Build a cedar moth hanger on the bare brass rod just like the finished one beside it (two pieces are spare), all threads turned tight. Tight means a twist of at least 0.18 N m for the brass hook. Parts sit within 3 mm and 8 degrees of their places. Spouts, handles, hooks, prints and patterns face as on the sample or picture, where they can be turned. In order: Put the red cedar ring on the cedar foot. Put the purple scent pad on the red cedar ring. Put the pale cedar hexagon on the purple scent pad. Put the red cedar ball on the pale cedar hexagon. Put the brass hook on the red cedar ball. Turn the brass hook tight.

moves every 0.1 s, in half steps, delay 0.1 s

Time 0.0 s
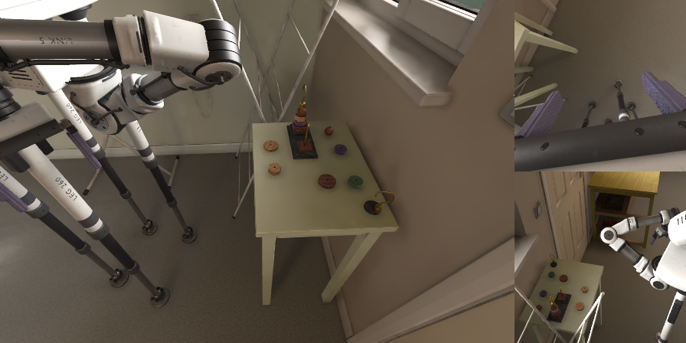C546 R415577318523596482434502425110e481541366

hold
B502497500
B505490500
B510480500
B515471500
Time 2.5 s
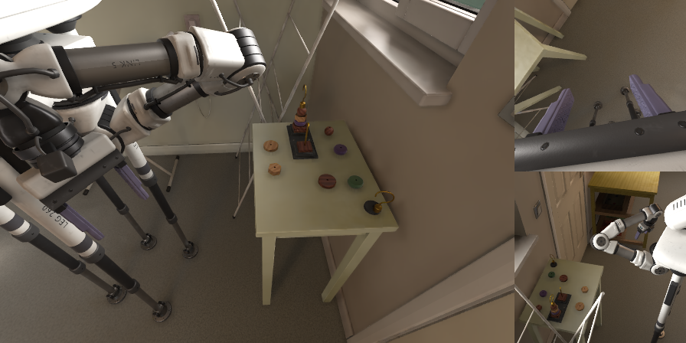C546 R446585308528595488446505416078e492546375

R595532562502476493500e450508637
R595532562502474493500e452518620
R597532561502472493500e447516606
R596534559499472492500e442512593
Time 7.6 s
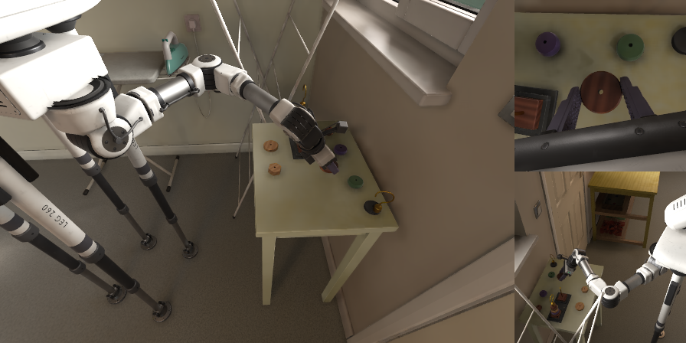C546 R557629383555581520534500406054e462579435

R499420580500498500500
R495426581500498500500
R492438578
R490450568
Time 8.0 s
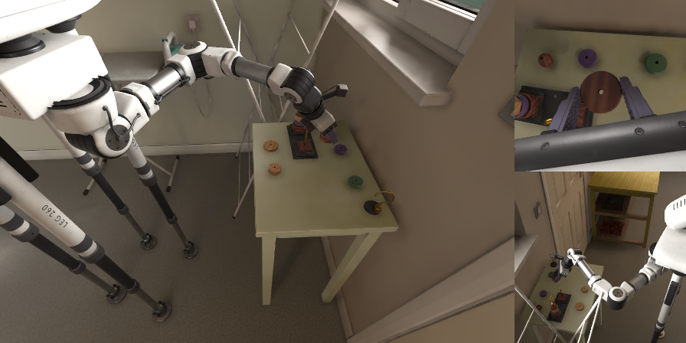C546 R557613400555581520535499406054e453571441

R491468549
R492484529
R495496515
hold
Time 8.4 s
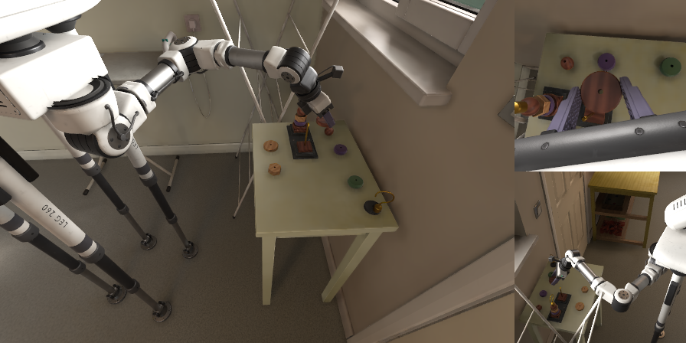C546 R555607409555581520535499407054e446569444

R500500500
hold
R498500501
R489500504
R478500509
R467500515
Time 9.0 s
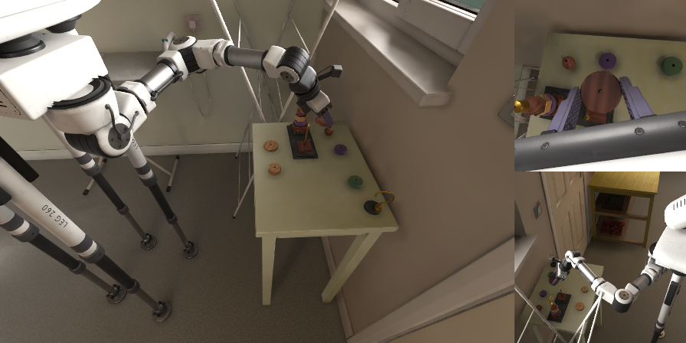C546 R554607409555581520535500406054e445569444

R462502517
R460506518
R465508514
R478510509
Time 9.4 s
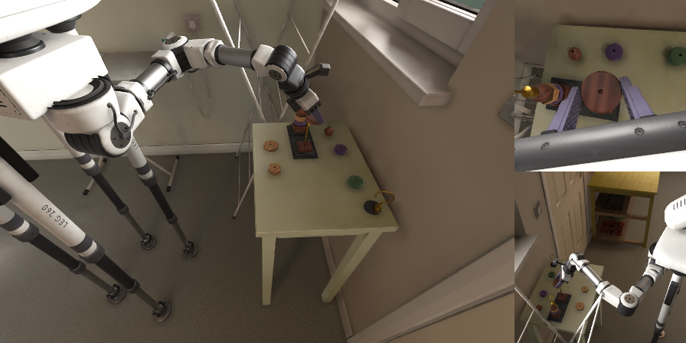C546 R547607413555581520535499407054e437570447

R491512504
R497512503
R501510502
R500508500
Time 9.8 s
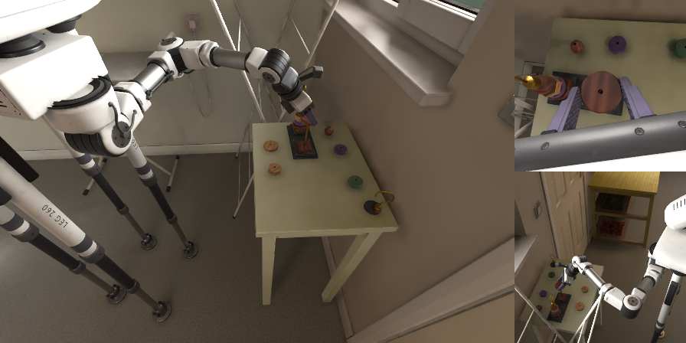C546 R544609414555581520535500406054e434571449

R500508500
R500508500
R500508500
R499508498
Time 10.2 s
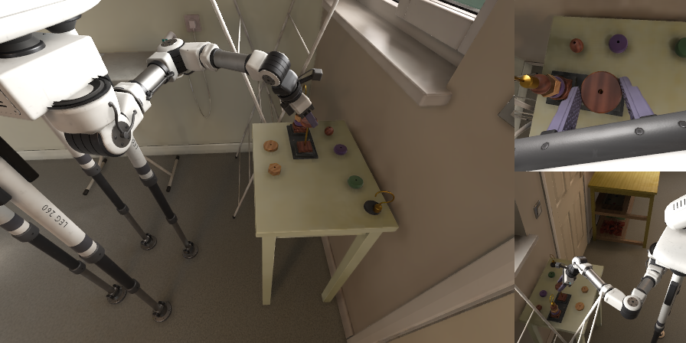C546 R544611414555581520535500407054e434572449

R500510500
hold
hold
R500500500
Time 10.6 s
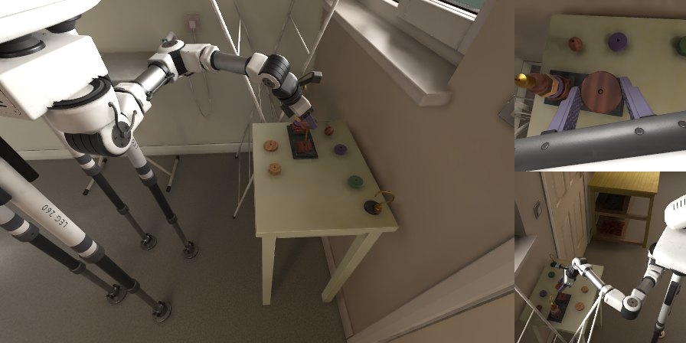C546 R544613414555581520535499406054e434573449

hold
R500502500
R500512500
R500526500
R500542500
R499552498
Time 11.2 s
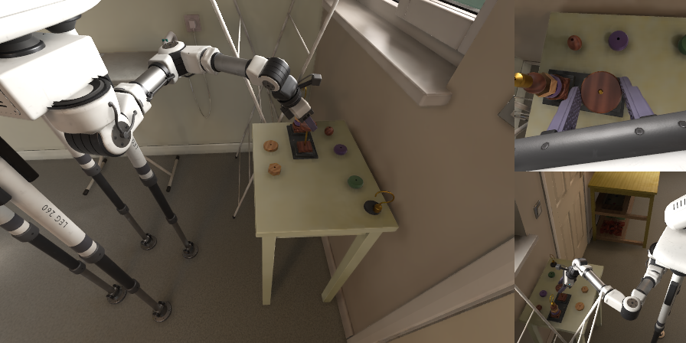C546 R544615414555581520535500407054e434574449

R499556498
R500552500
R500546500
R500540500
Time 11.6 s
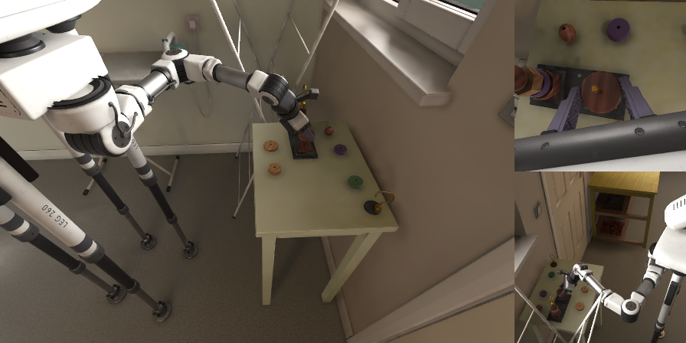C546 R544626414555581520535500406054e434580449

R500532500
R500526500
R500518500
R500514500
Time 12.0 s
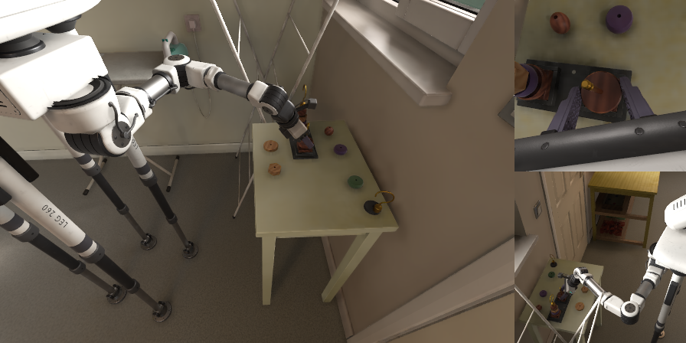C546 R544633414555581520536499407054e434584449

hold
hold
R500502500501500502520
hold
